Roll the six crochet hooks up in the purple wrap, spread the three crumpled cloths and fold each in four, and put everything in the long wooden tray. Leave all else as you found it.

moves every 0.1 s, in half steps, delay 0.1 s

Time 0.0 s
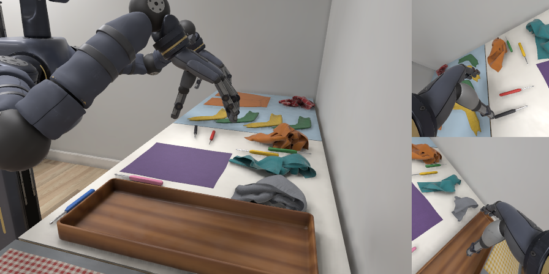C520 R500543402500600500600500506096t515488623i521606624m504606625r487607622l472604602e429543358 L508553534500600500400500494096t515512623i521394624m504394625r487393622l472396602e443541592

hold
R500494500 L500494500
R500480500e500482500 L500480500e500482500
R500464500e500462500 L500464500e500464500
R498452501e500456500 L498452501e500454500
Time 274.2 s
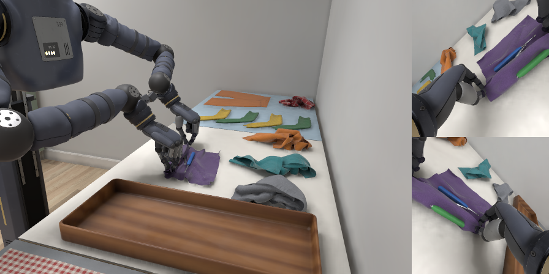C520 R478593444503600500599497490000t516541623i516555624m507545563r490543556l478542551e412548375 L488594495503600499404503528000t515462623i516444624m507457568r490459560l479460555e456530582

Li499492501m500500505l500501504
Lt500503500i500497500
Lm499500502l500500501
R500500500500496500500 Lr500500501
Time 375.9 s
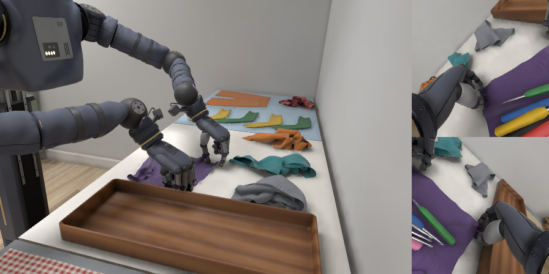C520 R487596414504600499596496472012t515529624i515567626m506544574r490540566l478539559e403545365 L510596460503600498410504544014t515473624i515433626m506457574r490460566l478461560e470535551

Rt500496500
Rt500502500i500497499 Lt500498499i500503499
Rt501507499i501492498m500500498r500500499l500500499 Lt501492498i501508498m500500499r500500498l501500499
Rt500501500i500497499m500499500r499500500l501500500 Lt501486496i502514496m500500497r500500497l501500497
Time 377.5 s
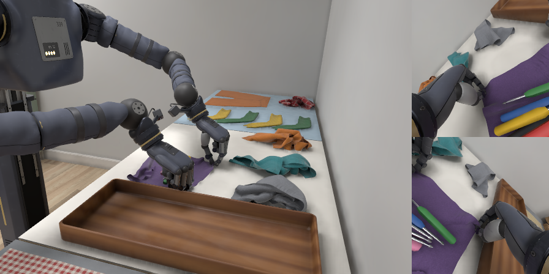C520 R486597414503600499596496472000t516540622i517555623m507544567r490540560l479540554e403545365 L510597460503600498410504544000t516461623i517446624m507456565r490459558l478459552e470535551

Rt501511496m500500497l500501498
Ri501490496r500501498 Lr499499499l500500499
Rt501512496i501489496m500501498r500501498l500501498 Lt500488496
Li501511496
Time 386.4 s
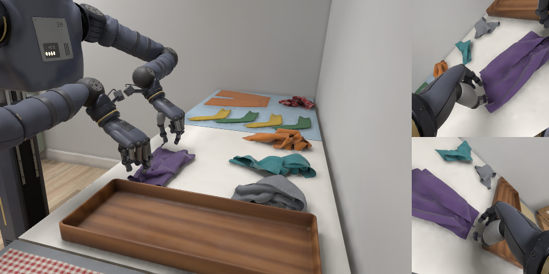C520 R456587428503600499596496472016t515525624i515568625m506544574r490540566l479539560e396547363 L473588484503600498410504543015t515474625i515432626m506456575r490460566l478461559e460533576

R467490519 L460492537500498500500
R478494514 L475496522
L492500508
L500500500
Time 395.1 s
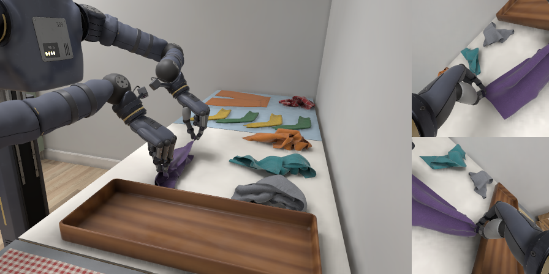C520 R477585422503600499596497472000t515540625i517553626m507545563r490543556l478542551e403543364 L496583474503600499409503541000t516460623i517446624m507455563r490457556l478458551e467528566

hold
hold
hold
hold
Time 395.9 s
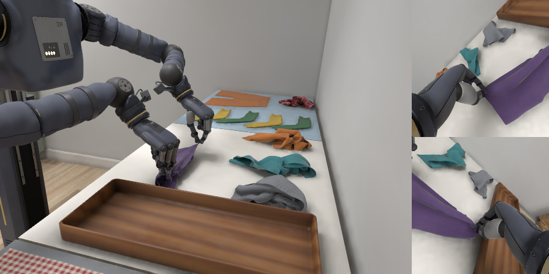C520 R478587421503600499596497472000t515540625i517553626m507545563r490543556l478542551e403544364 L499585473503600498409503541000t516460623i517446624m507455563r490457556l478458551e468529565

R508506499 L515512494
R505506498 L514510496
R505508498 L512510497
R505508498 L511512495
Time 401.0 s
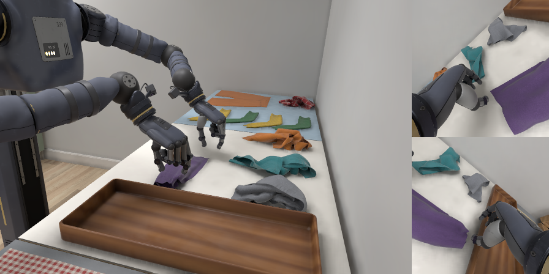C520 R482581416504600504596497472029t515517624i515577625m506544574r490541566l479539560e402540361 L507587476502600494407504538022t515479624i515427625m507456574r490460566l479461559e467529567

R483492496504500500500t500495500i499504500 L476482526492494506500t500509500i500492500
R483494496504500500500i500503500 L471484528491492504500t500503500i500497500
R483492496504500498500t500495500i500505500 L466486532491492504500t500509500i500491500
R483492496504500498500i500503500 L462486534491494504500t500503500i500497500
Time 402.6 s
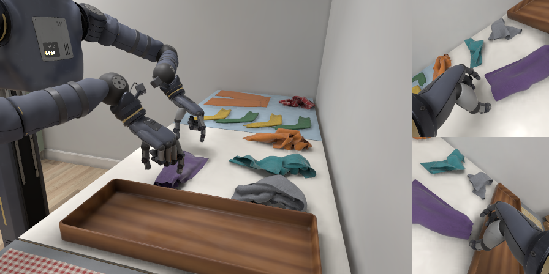C520 R477584420503600506597498476046t515505624i515589625m506544574r490541566l479539560e399542361 L489586479497599485404502528046t515495624i515412625m507456574r490460566l479461559e461532575

R504526514496494502500 L490524478502500499500
R501526508 L494524487502500499500
R502528504 L497522493
R501526502 L498522496
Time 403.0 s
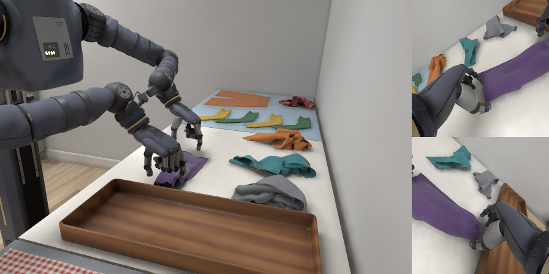C520 R478590422502600505598499478046t515505624i515589625m506544574r490541566l479539560e400544363 L488591476498599486404502528045t515494624i515413625m507456574r490460566l479461559e461536571

R499524503 L499522498
R499524503e498504501 L499520498
R500524500 L499516498
R500514500 L499510498
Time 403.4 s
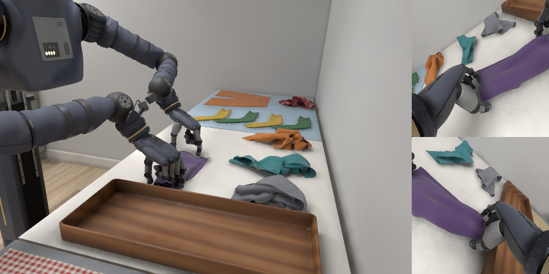C520 R477596422502600505598499478046t515505624i515589625m506544574r490541566l479539560e399546363 L488596475498599486404502528045t515494624i515413625m507456574r490460566l479461559e461538570

R500504500 L500504500
hold
hold
Rt500503500i500497500 Lt500497500i500503500
Rt500508500i500492500m501500499r500500499l500500499 Lt500492500i500508500m500500499r500500499l500500499
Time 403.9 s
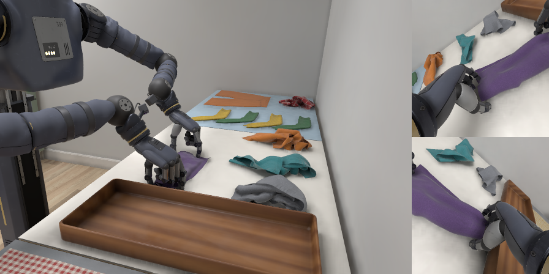C520 R478596422502600505598499478046t515505624i515588625m506544574r490541566l479539560e399546364 L488596475498599486404502528044t515494624i515413625m507456574r490460566l479461559e461538570

Rt500502500i500497500m501500500r500499500l501500500 Lt500498500i500503500m500500501r500500501l501500500
Rt500508500i500492500m500500499r500500499l500500499 Lt500492500i500508500m500500499r500500499l500500499
Rt500502500i500498500m500500501r500500501l500500501 Lt500499500i500502500m500500501r500500501l500500501
Rt500505500i500495500l500500499 Lt501493500i501508500m500500499r500500499l500500499
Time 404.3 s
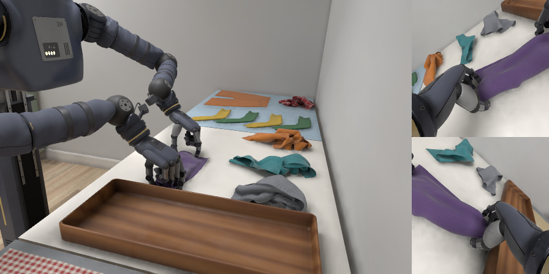C520 R478596422502600505598499478035t515512624i515580625m506544573r490540565l479539559e399546364 L488596475498599486404502528033t515486624i515421625m507456573r490460565l478461559e461538570

Rt501509499i501490499m500500498r500500498l500501498 Lt501488499i501512499m500500497r500500497l501500497
Rt501510499m500500497r500500497l501500497 Lt501491499i501509499l501499497
Rt501513499i501487499l501501497 Lt500492499i500508499m500500497r500500497
Rt500508499i500493499m500500497r500500497 Lm500500497r500500497l501499498
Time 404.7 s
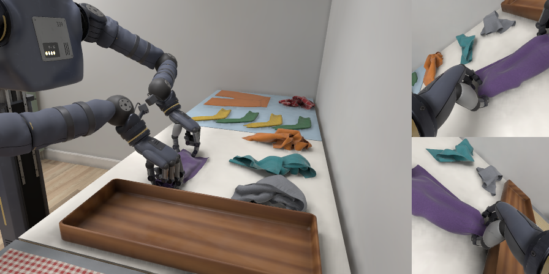C520 R478596422502600505598499478022t516521623i516571624m506544572r490540564l479539557e399546364 L488596475498599486404502528019t516477623i516431625m507456571r490460563l479461556e461538570

Rt500505500m500500497r500500497l501500498 Lt500498500i500502500r500500498
Ri500498500m500500497l500500498 Lt500502501i500497501m500500501r500500501l500500501
Rt500500501i500500501m500500497r500500497l500500498 Lt500505501i499493501m499500505r500499504
Rt500499501i500501501r500501498 Lt500506501i499492501m499500506r500500504
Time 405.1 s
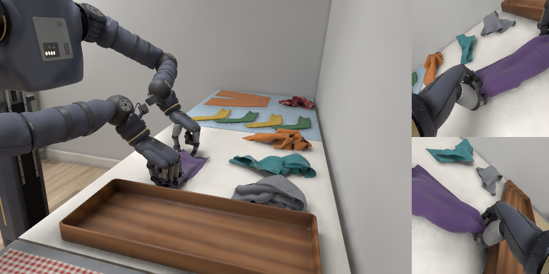C520 R478596422502600505598499478013t516526623i516566624m506544568r490540560l479540554e399546364 L488596475498599486404502528019t515477624i516430625m507457570r490460563l479460556e461538570

Rm500501500r500501500l500500501 Ll500500502
Rm500500502r500501502 Lr500500502
Rm500500503r500500503l500500502 Ll500500502
Ri499500500m500499503l500500502
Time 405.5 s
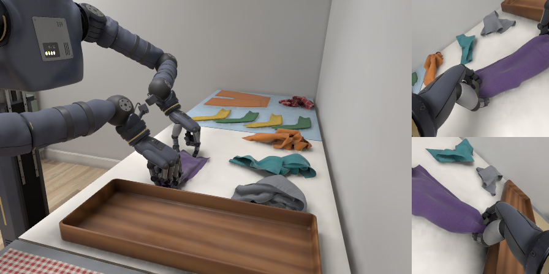C520 R478596422502600505598499478015t516525624i516567625m506544569r490541561l479540555e399546363 L488596475498599486404502528026t515481624i515425626m506456574r490460566l479460558e461538570

Rt499500500m500500502r500500502 Lt500495499i500504499l500501501
Rt499498500i499502500m500500502r500500502l500500502 Lt500490499i500509499m500500498r500500498l500500499
Rt500497500i500504500m500500502l501499503 Lt501485497i501514497m500500497r500500497l500500497
Rt500496500i500505500m500499503r500500502 Lt501486497i501513497l501500497
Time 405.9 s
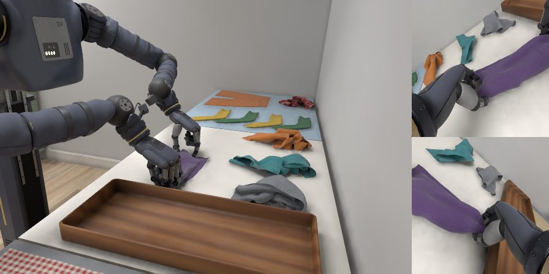C520 R478596422502600505598499478016t515524624i515568625m507544571r490541563l478540557e399546363 L488596475498599486404502528017t515476624i515430625m506457573r490460565l479461558e461538570

Rm500500502r500500502l500500501 Lt501492499i501507499m500500497r500500497l501499498
Rm500500502l500500501 Lt500499501i500500501m500500497r500500497l501499498
Rt500503500i500499500 Li500499501m500500497l500500498
Rt501509499i501493500m500500499r500500499l500500499 Li499499501m500500497r500500497l500500498
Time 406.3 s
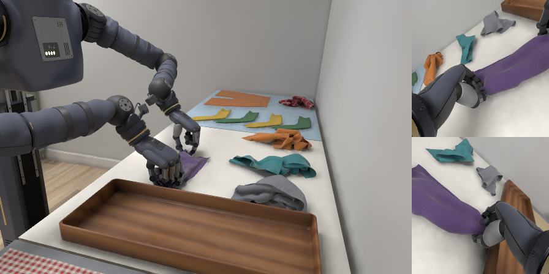C520 R478596422502600505598499478021t515522624i515572625m507543574r490541566l479539560e399546364 L488596475498599486404502528005t516467623i516438624m506457569r491460561l479460555e461538570

Rt501514497i501488498m500500497r500500497l500500497 Lm500500497
Rt501514497i502487498l501500497 Lt499501501i499499501m500499499r499499499
Rt500511497i501490497m500500497r499500497l501501497 Ll500500501
Rt500508498i500493498m500500497r499500497 Lt500503501i500498501m500500502r500500503
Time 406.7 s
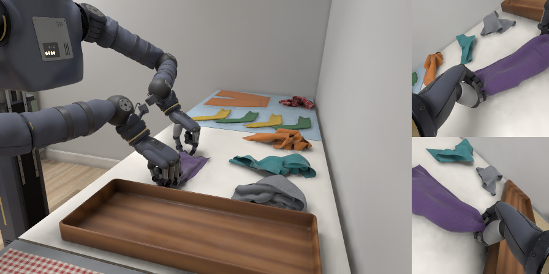C520 R478596422502600505598499478002t516535622i517561623m507543571r491541563l479539557e399546364 L488596475498599486404502528006t515468624i516437625m506456567r490459559l479460554e461538570

Ri500495499m500500497l500500498 Lt500499500i500501500m500501507r500501506l500501506
Rt500504500m500500497r500500497l500500498 Lt501493498i501506498m500501505r500500504l500501504
Rt500504500i500496500m500500497l500500498 Lt501488497i501512497m500499500r500499499l501500500
Rt500505499m500500497r500501497l500501498 Lt501487496i502512496m500500497r500500497
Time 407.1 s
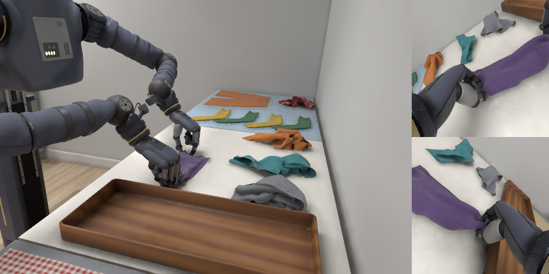C520 R478596422502600505598499478000t516540621i517557623m507543567r490541560l479540554e399546364 L488596475498599486404502528002t516465623i516440624m506457572r490460564l478461558e461538570

Rt501506499i501494499m500500497l500501498 Lm500500497r500500497
Rm500501498r500501498l500501498 Li501505498m500500497r500500497l500500498
Rt500507499i501493498r500501498 Lt500494498m500500497l500500498
Rt500508498m500501499l500501499 Lm500500497r500500497l500500498
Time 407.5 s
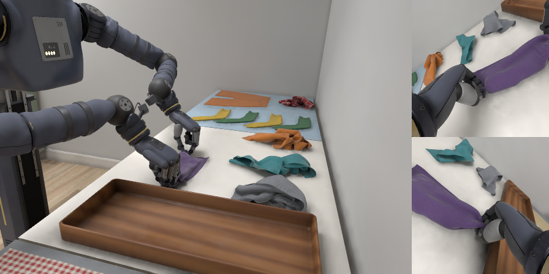C520 R478596422503600505598499478000t516540622i517556624m507544564r490541557l478541552e399546363 L488596475498599486404502528000t516460622i517445623m506456568r490459560l479460555e461538570

Ri501492497m500501499r500501499 Lt500494498i501506498m500500497r500499497l500499498
Rt500508497i501491497r500501499 Lm500500497l500499498
Lt500493498m500499498l500499498
Lm500499498r499499499
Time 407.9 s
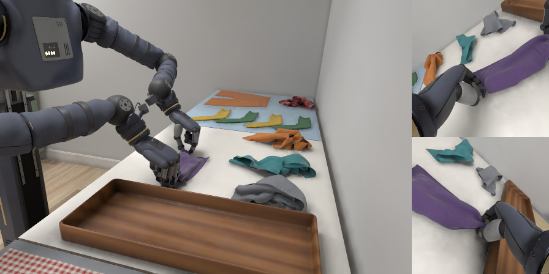C520 R478596422503600505598499478000t516541622i516556624m507545563r490543556l478542551e399546363 L488596475498599486404502528000t516459622i517445623m506455563r490458557l478459551e461538570

Ll500499499
Li501507498
Lr500499499
R500498500 L500498500
R500494500 L500492500t500492497i501508497
R498488501 L502488499
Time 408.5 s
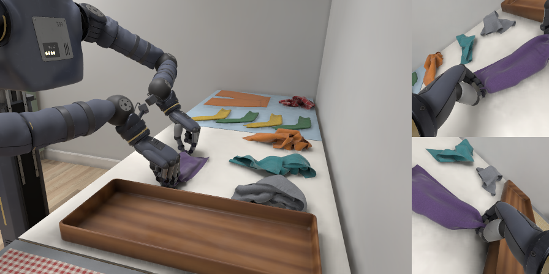C520 R478596422502600505598499478000t516541622i516556624m507545563r490543556l478542551e399546363 L487596475498599486404502528000t516460622i517445623m506455563r490457556l478458551e461538570

R498486501 L502488499
R499486503t501509497 L501488497
R499488503 L501488497
R499488503 L501488497e508488499
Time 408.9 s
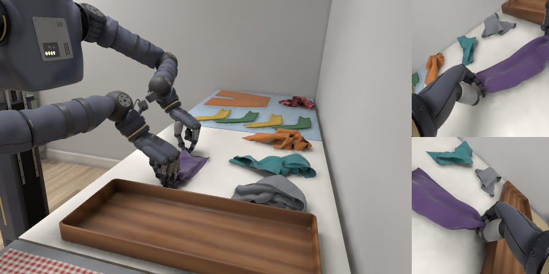C520 R477593423503600505598499478000t516541623i516556624m507545563r490543556l478542551e399545363 L488593475498599486404502528000t516460622i517445623m506455563r490457556l478458551e461537570

R498488501i502490497 L502488499
R498488501 L502486499
R498488501 L502486499
R498488501t500510497i501490496 L502488499
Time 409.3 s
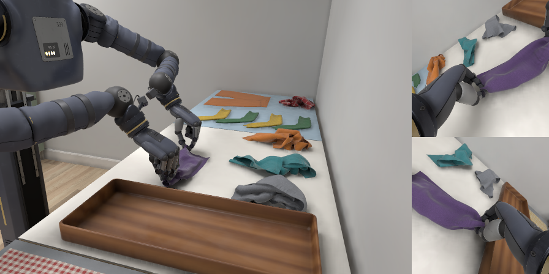C520 R477590423502600505598499478000t516541623i517556624m507545563r490543556l478542551e400545363 L488590474498599486404502528000t516460622i517445623m506455563r490457556l478458551e462535570

R498488501 L502488499
R500490500 L502490499
R500494500i502489496
Rt501510496
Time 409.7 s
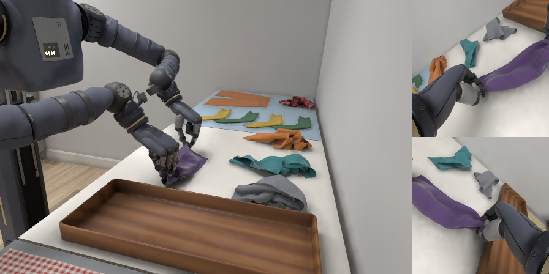C520 R477588423502600505598499478000t516541623i516556624m507545563r490543556l478542551e400544363 L489588474498599486404502528000t516459622i517445623m506455563r490457556l478458551e463534569

hold
hold
hold
hold
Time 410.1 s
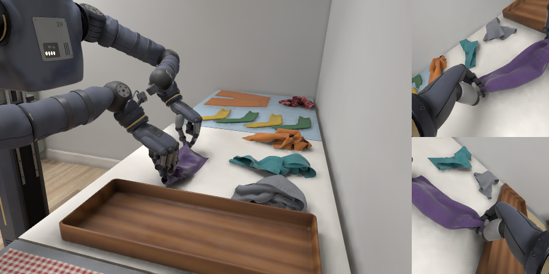C520 R477588423502600505598499478000t516541623i516556625m507545563r490543556l478542551e400544363 L489588474498599486404502528000t516459622i517445623m506455563r490457556l478458551e463534569

hold
hold
hold
hold
